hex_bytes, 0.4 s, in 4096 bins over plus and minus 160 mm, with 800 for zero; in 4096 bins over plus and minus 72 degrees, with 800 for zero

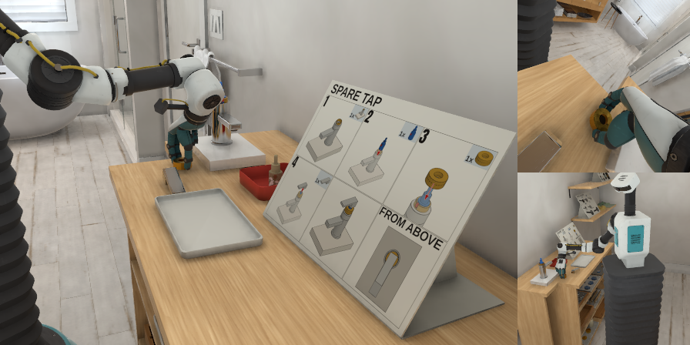R -192 418 1220, 0 100 0, -57 0 82, 41, tips 16 20 124, 24 75 126, 6 76 125, -10 42 57, -22 42 51. Base. Camera 1286, 0 34 94, 100 0 0

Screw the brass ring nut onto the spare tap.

7ED8054B9801801808BC07F98097FA8008008008038018017F58107F2800800800800800800
